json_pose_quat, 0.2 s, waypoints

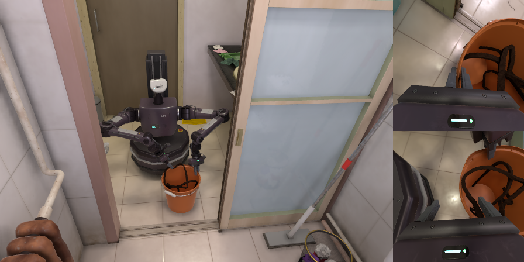R 393 68 294, -10 53 -84, 97 24 4, 96. L 471 264 243, 39 4 -92, 42 -90 14, 11. Camera 1818 22 1556, -82 13 -56, 13 99 4
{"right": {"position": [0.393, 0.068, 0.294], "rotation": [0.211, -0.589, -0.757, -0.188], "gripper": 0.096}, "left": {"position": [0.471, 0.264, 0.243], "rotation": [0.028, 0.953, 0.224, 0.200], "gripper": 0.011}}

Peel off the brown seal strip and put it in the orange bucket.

{"right": {"position": [0.390, 0.061, 0.312], "rotation": [0.250, -0.591, -0.739, -0.205]}, "left": {"position": [0.471, 0.264, 0.242], "rotation": [0.024, 0.954, 0.222, 0.199], "gripper": 0.000}}
